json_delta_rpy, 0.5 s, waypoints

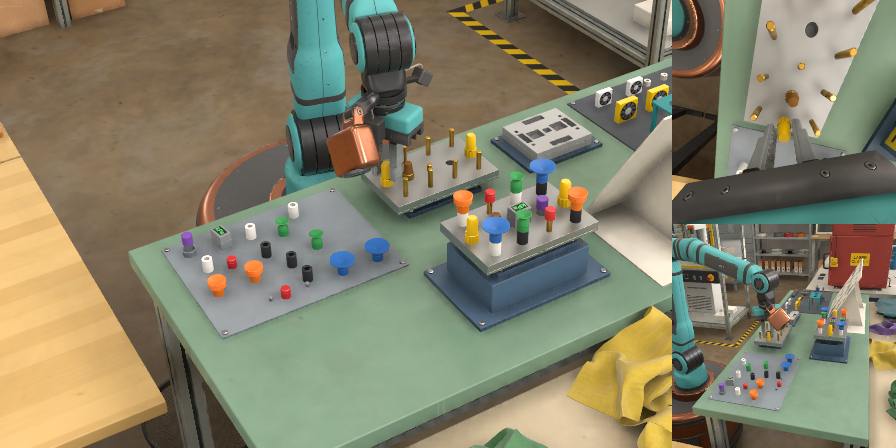R 618 66 67, -1 0 -100, 64 77 -1, 23. Camera 2078 -114 1068, -80 5 -60, 11 99 -6

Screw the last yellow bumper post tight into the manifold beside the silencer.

{"arm": {"position": {"x": -0.5, "y": 0.3, "z": -0.5}, "rotation": {"roll": 0.4, "pitch": -0.5, "yaw": 70.9}}}
